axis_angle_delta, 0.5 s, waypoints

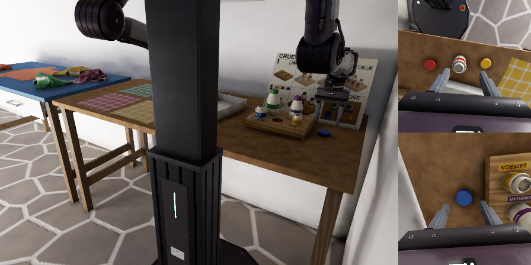R 447 -281 867, 0 0 -100, 5 100 0, 64. L 208 234 932, 0 0 -100, -1 100 0, 62. Base. Camera -606 -332 1232, 79 46 -41, 51 -86 -1

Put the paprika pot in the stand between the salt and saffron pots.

right position: -0.1 0.1 0.0; rotation: 0.10 -0.98 0.17 0.2
left position: 1.4 -1.3 -3.4; rotation: -0.01 -0.04 -1.00 4.1
base: 0.0 0.0 0.0
